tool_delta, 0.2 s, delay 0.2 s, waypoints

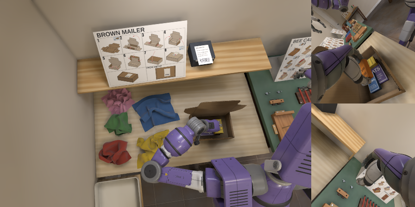R 721 866 402, 6 99 9, -26 -7 96, 44, tips 15 17 124, 21 76 125, 4 76 126, -13 76 122. L 297 1062 206, 5 98 17, -100 6 -7, 65, tips 15 -7 124, 21 -86 125, 4 -87 126, -13 -80 122. Base. Camera 1216, -1 95 32, 100 1 0

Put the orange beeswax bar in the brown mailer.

R500500500500500500501t500501500i500500500m500500500 L515506553499505499486t501478498i500514499m500507498r500500500 B500500500
